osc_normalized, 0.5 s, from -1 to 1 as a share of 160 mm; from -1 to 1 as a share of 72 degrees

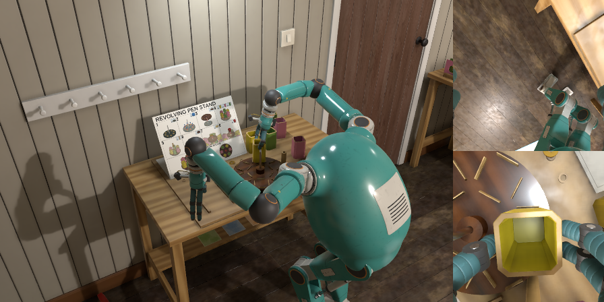R 459 18 933, 15 18 -97, 74 -68 -1, 53, tips 0 -35 145, 12 35 147, -12 35 147. L 262 548 1009, 0 0 -100, 61 -79 0, 126, tips 0 75 145, 12 -74 147, -12 -74 147. Base. Camera -673 1273 1998, 61 -57 -55, -69 -72 -3

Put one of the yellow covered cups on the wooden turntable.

[-0.008, 0.002, -0.097, -0.014, -0.012, -0.026, 0.39, 0.000, 0.000, 0.000, 0.000, 0.000, 0.000, 0.000, 0.000, 0.000, 0.000, 0.000, 0.000, 0.000, 0.000, 0.000, -1.00, 0.000, 0.000, 0.000, 0.000, 0.000, 0.000, 0.000, 0.000, 0.000, 0.000, 0.000, 0.000]
